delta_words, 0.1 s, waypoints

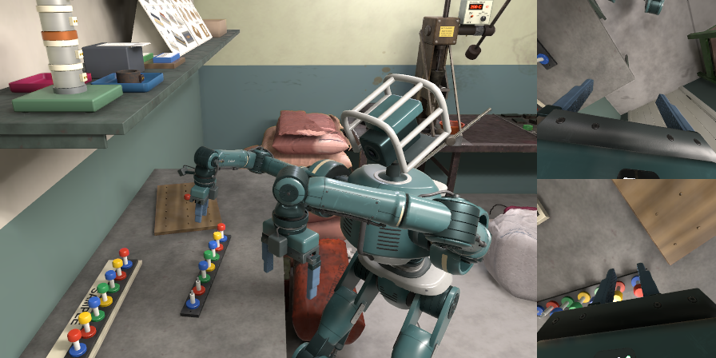R -226 648 1200, -16 99 5, 22 -1 97, 37. L 40 520 691, 0 100 0, 70 0 -72, 110. Base. Camera 752, 0 40 92, 100 0 0

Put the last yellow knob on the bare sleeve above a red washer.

R left 14 down 5 away 77 cw 1 tipleft 2 B501500500
